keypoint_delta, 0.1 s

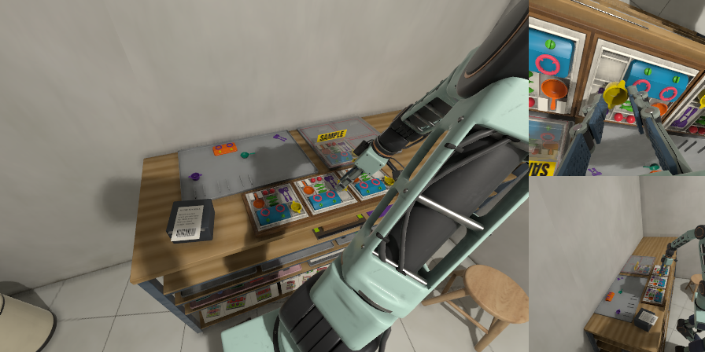R 271 522 498, -26 94 21, -61 1 -79, 33. Base. Camera 603, 0 70 71, 100 0 0

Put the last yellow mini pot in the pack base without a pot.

R513504490496501494504501501 B500500500
